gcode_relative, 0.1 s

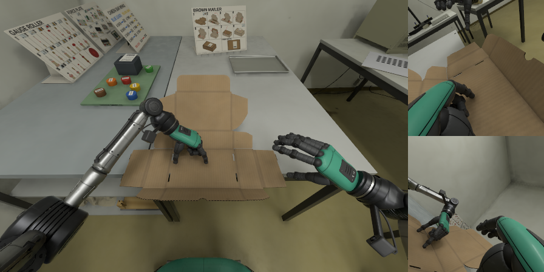R 404 -215 843, 54 62 -57, 25 52 81, 96, tips 15 -13 123, 21 106 124, 4 106 126, -13 107 122, -28 103 103. L 474 45 735, -21 1 -98, 0 100 0, 63, tips 15 6 124, 15 -100 125, 6 -43 75, -10 -40 66, -21 -39 60. Base. Head 0 34. Camera 192 -1 1187, 66 0 -75, 0 -100 0

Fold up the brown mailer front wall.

T1 G91 G1 X-14.0 Y12.0 Z-0.1 A1.4 B-2.2 C1.4 S95.8
T2 G91 G1 X0.0 Y0.0 Z0.0 A0.0 B0.0 C0.0 S48.0
